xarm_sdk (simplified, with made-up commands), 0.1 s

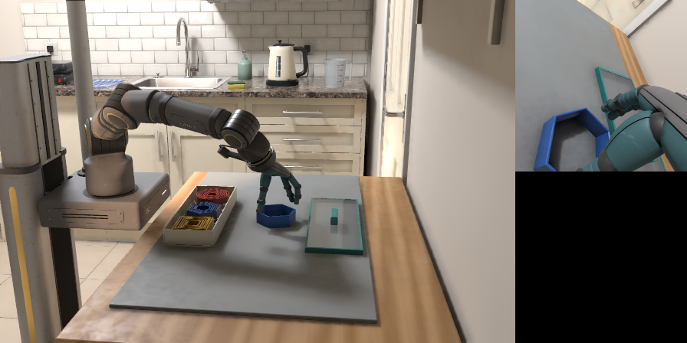R 546 -240 52, 0 0 -100, 70 71 0, 81, tips 12 -11 103, 17 90 104, 3 90 105. Base. Camera 659 -1447 487, -12 95 -28, 99 12 -1
arm.set_servo_cartesian([545.6, -240.2, 51.6, -180.0, 0.0, 135.4])
arm.set_gripper_position(850)
arm.move_thumb(12.5, -10.6, 103.2)
arm.move_index(17.5, 89.6, 104.0)
arm.move_middle(3.0, 89.6, 105.4)
base.move(0.0, 0.0, 0.0)

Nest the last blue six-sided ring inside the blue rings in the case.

arm.set_servo_cartesian([545.5, -240.4, 36.7, -179.9, 0.1, 135.4])
arm.set_gripper_position(847)
arm.move_thumb(12.6, -9.9, 103.6)
arm.move_index(17.4, 89.2, 104.0)
arm.move_middle(3.1, 89.5, 105.3)
base.move(0.0, 0.1, 0.0)
